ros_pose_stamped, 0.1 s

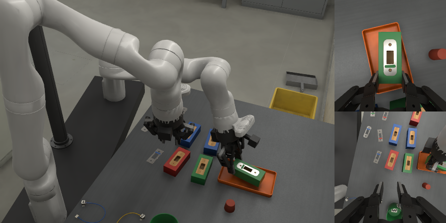R 420 -215 207, 0 31 -95, 100 -1 -1, 31. L 610 -127 53, 29 -13 -95, -40 -92 0, 44. Camera 553 -933 905, -15 76 -64, 98 20 1
right_pose: {position: {x: 0.4198, y: -0.2146, z: 0.2067}, orientation: {x: -0.701, y: -0.696, z: -0.109, w: 0.112}}
right_gripper: {position: 0.0311}
left_pose: {position: {x: 0.6096, y: -0.1267, z: 0.0528}, orientation: {x: 0.966, y: -0.202, z: 0.159, w: 0.033}}
left_gripper: {position: 0.0441}

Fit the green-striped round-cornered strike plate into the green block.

right_pose: {position: {x: 0.4197, y: -0.2147, z: 0.2068}, orientation: {x: -0.701, y: -0.696, z: -0.109, w: 0.112}}
left_pose: {position: {x: 0.6096, y: -0.1267, z: 0.0488}, orientation: {x: 0.966, y: -0.202, z: 0.159, w: 0.033}}
left_gripper: {position: 0.0347}
